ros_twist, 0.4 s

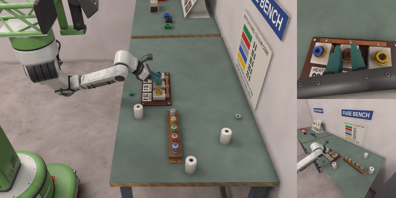R 765 264 61, 74 16 -65, 22 -98 0, 23. Base. Camera 722 -827 871, -1 76 -65, 100 -2 -4

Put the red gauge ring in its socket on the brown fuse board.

twist: {linear: {x: 0.000, y: 0.000, z: 0.000}, angular: {x: 0.00, y: 0.00, z: 0.00}}
gripper: {position: 0.036}
cmd_vel: {linear: {x: 0.000, y: 0.000}, angular: {z: 0.000}}
